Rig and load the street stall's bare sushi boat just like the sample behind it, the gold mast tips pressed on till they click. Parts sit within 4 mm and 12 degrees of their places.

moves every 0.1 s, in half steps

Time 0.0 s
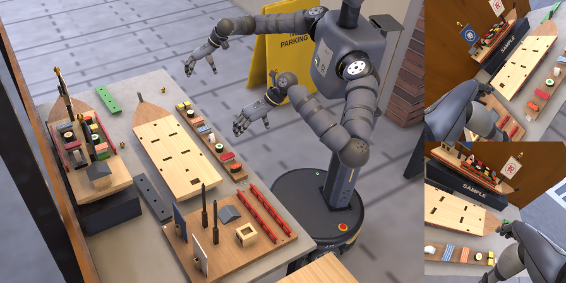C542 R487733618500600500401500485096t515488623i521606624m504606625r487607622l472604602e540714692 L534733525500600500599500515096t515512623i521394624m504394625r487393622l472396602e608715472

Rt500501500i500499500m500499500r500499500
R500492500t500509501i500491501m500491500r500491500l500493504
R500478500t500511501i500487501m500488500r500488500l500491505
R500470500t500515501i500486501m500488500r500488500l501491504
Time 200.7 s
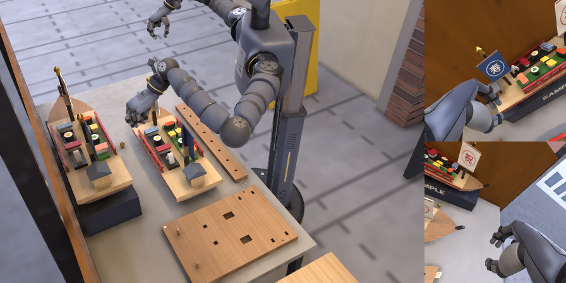C542 R439713667501600500401501485030t515525625i524569625m506569626r490540566l479539560e497697737 L436717517492600498587508549013t515467624i524439625m506439625r490460566l479461559e517693474

B539500500
B525500500
B509500501
B500500506
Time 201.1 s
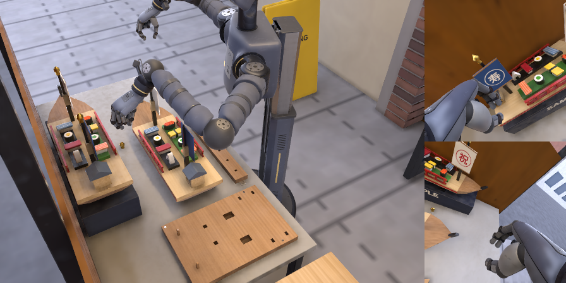C542 R428713665501600500401501485030t515525625i524569625m506569626r490540566l479539560e486697735 L424717515492600498587508549013t515467624i524439625m506439625r490460566l479461559e505693473

B498500516
B499500528
B500500538
R494502495 L496504495 B501500546
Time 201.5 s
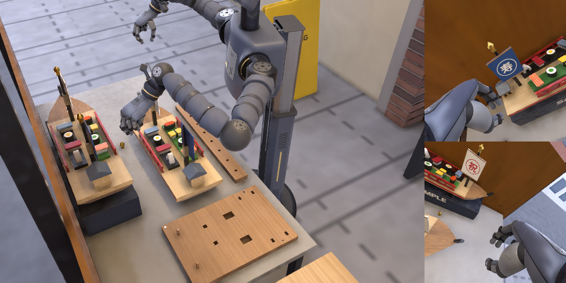C542 R425712656500600500403500478030t515525625i524569625m506569626r490540566l479539560e477697730 L433716507492600497583508555013t515467624i524439625m506439625r490460566l479461559e516693470

B501500554
B500500561
L506498499 B499500567
R501498498 B500500572
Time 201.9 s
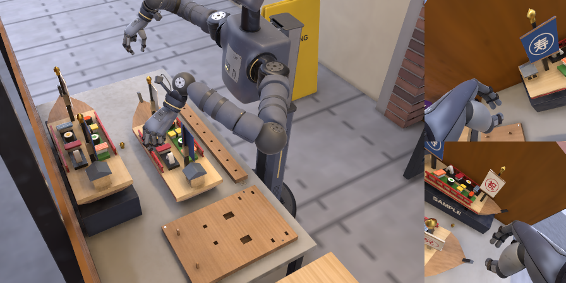C542 R417712630500600500409500458030t515525625i524569625m506569626r490540566l479539560e455697715 L456716485492600496570508571013t515467624i524439625m506439625r490460566l479461559e542693467

B500500576
R500500497 B500500578
B500500579
B500500579
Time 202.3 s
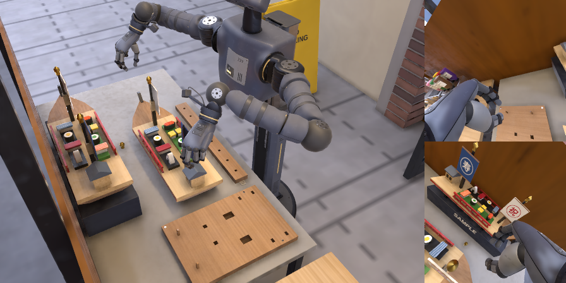C542 R415712602500600500420500440030t515525625i524569625m506569626r490540566l479539560e432697690 L483717468494600494553508584013t515467624i524439625m506439625r490460566l479461559e575693469

B500500578
B500500575
L500500500 B500500570
B500500564
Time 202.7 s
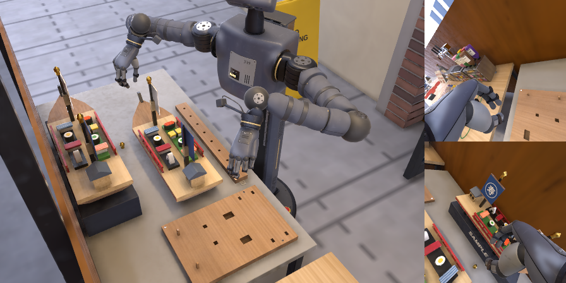C542 R421712569500600500438500422030t515525625i524569625m506569626r490540566l479539560e416697662 L521717457495600493530508595013t515467624i524439625m506439625r490460566l479461559e606693480

B500500558
B500500550
R499500502 B500500541
R498500503 L497500500 B500500532
